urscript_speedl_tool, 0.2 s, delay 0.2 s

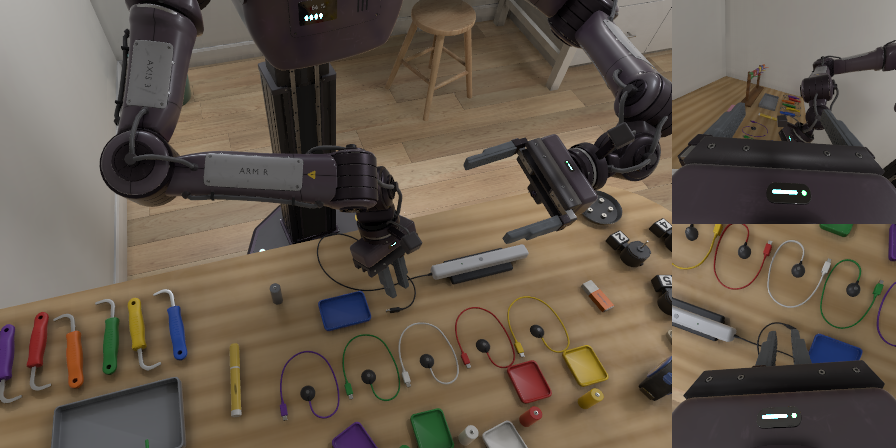R 108 748 399, 28 90 -33, -77 1 -63, 20. L 214 498 400, -95 7 -32, -32 -17 93, 110. Base. Camera 812, 0 81 58, 100 0 0

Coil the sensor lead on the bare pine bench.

speedl(in_tool([0.004, -0.002, 0.007, -0.01, -0.01, -1.59]), a=5) # right
rq_move(209) # right
speedl(in_tool([0.000, 0.000, 0.000, 0.00, 0.00, 0.00]), a=5) # left
rq_move(0) # left
set_base([0.000, 0.000, 0.00])
